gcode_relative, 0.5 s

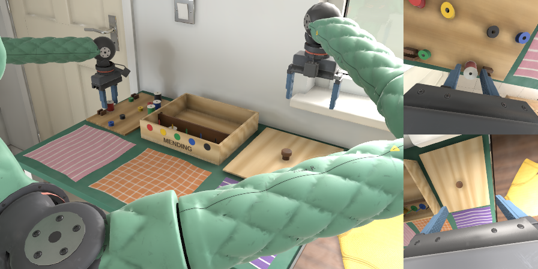R 828 -320 233, 0 0 -100, 0 -100 0, 110. L 802 431 41, 0 0 -100, -100 0 0, 44. Base. Camera -142 -595 671, 73 47 -50, 54 -84 0

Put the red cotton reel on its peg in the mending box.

T2 G91 G1 X0.1 Y0.0 Z-0.4 A0.2 B-0.2 C0.0 S34.1
